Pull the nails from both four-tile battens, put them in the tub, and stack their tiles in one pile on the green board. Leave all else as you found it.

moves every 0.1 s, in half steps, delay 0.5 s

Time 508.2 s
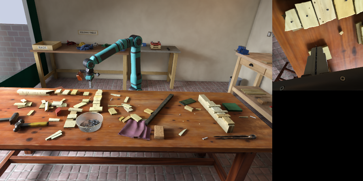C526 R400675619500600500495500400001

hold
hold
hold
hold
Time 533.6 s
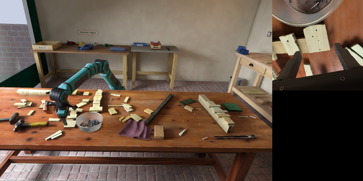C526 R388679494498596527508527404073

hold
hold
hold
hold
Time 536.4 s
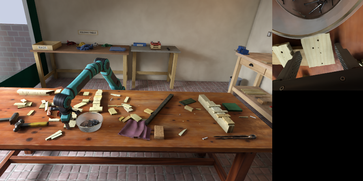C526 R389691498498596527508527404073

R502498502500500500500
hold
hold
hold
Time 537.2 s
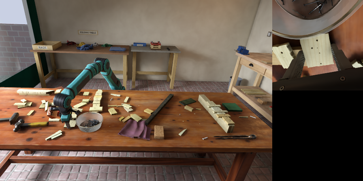C526 R390691498498596526507526404057

hold
hold
hold
hold
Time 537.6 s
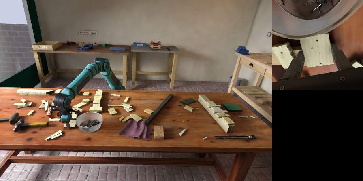C526 R390691498498596526507526404057

R500482500
R500468500
R500452498492496499500
R502444500484490498500
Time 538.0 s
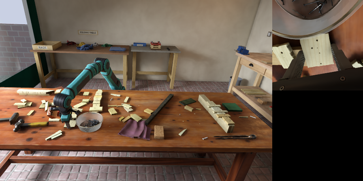C526 R390691498498596526507526404057

R502440500471482498500
R502440502463476495500
R501444506463466495500
R501456510469456494500
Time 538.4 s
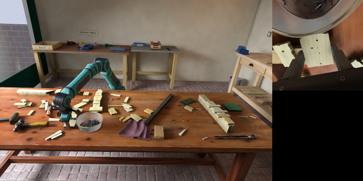C526 R389688498498597526508526404057

R500470514479446495500
R500482516487440496500
R498490518494436499500
R499496520498434498500
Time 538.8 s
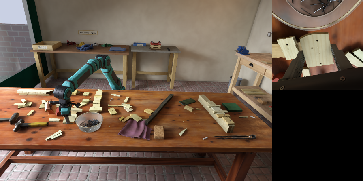C526 R389680498498599512517513402057

R499496522500432500500
R499496522500432500500
R499496522500432500500
R499496522500432500500
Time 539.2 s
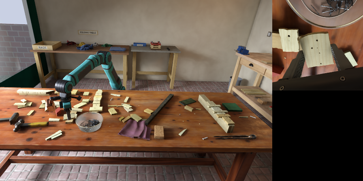C526 R389676500500600500548500412057

R499496520500432500500
R499496520500432500500
R501496520500432500500
R501498522500432500500
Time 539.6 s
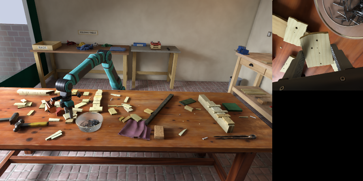C526 R389676502500600500573500432057

R499498520500434500500
R499498520500436500500
R498500518500444500500
R500502514500454500500
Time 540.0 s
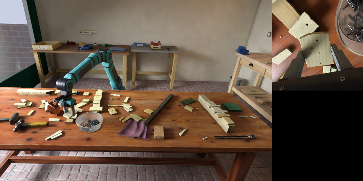C526 R388676505500600500593500463057

R501504510500470500500
R501508506500482500500
hold
hold
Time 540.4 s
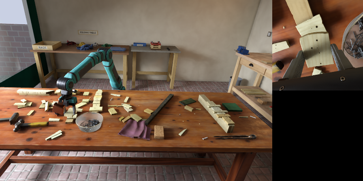C526 R388676508500600500600500498057

hold
hold
hold
hold
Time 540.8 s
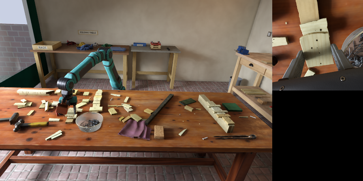C526 R388677510500600500599500515057

hold
hold
hold
hold
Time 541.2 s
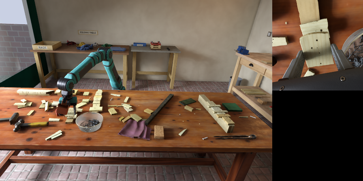C526 R388678510500600500599500515057

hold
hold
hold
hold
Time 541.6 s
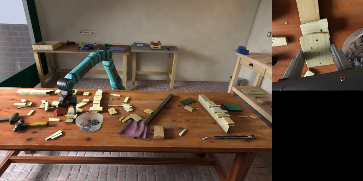C526 R388678510500600500599500515057

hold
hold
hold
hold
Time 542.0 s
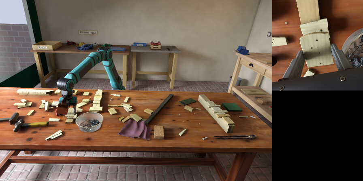C526 R388678510500600500599500515057

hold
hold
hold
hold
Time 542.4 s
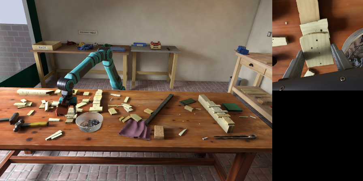C526 R388678510500600500599500515057

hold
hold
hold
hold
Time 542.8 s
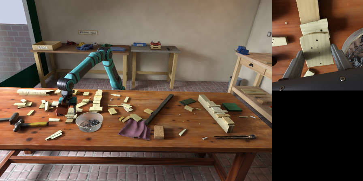C526 R388678510500600500599500515057

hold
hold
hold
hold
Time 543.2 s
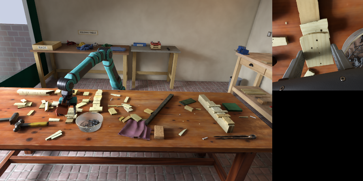C526 R388678510500600500599500515057

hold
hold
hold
R499510524
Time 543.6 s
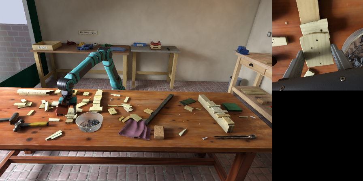C526 R388678510500600500599500515057

R496522543
R495532553
R495534549
R496532533
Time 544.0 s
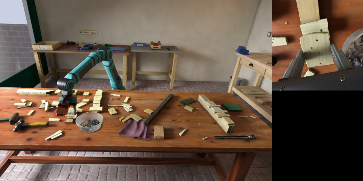C526 R388678510500600500599500515057

R499528520
R501518510
R501512506
hold
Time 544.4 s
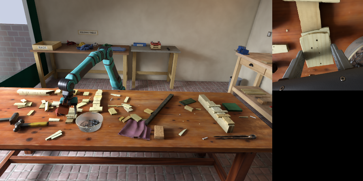C526 R387681515500600500599500515057

hold
R502502502498498500500
hold
hold
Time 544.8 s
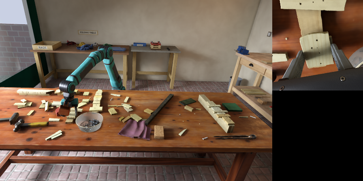C526 R387686518500600500599500515057

R502502502500500500500
hold
hold
hold
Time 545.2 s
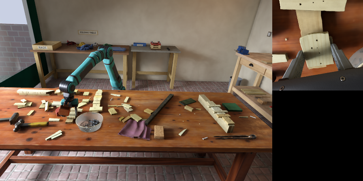C526 R387686518500600500599500516057

hold
hold
R502496502
hold
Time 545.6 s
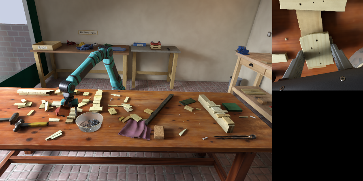C526 R387686519500600500599500516057

hold
hold
hold
R502498502500500500515
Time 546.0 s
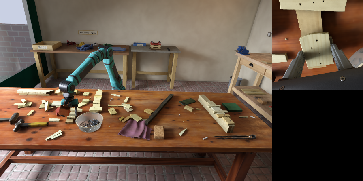C526 R387686519500600500599500516057

hold
hold
hold
hold
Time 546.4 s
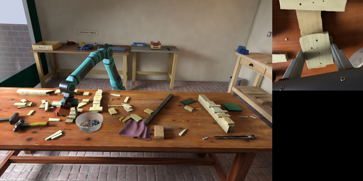C526 R387686519500600500599500516057

hold
hold
hold
hold
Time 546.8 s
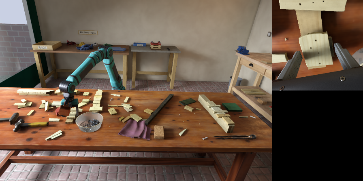C526 R387686519500600500599500516072

hold
hold
hold
R492476499498502500504
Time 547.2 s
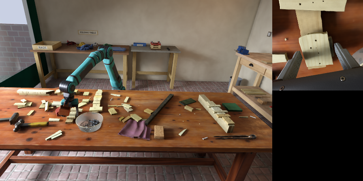C526 R387686519500600500599500516072

R479456495498502500516
R452446488498506500500
R425452480500510500512
R393468472500514500500
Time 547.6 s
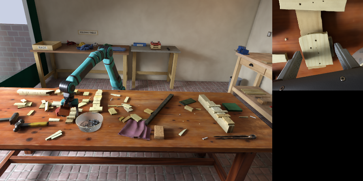C526 R387686519500600500599500516072

R374480466500516500503
R376490466500516500500
R389492471500514502500
R416494479500512502500
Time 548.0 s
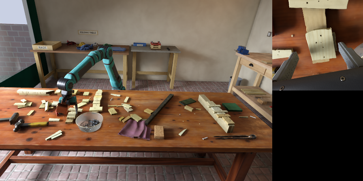C526 R383681517500600499599500514098

R444494485
R469496492
hold
hold
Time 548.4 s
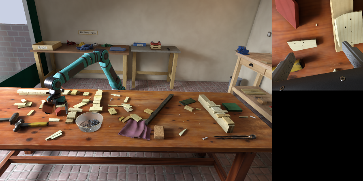C526 R364678512501600500600499506103

hold
hold
hold
hold
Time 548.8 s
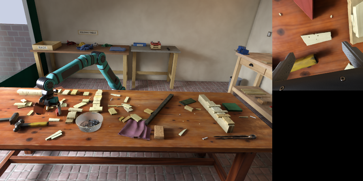C526 R355678509500600500600500502103

hold
hold
hold
hold
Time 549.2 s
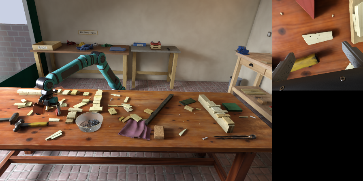C526 R354678509500600500600500502103

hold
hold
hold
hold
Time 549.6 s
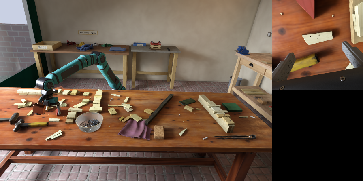C526 R354678509500600500600500502103

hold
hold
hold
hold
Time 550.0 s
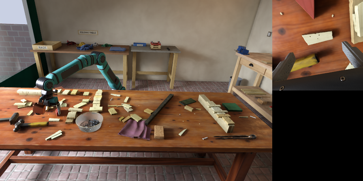C526 R354678509500600500600500502103

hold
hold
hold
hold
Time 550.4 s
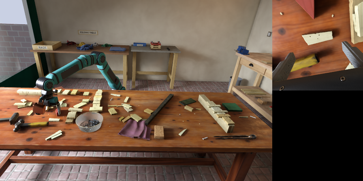C526 R354678509500600500600500502103

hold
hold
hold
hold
